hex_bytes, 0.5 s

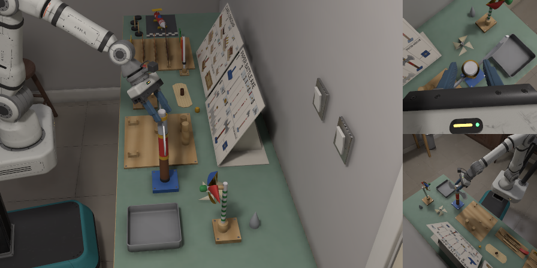R -113 876 1231, 53 79 -30, -49 0 -87, 49. Base. Camera 1167, 1 61 79, 100 -1 0

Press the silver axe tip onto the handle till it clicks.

9028086A67B883487D878800800800
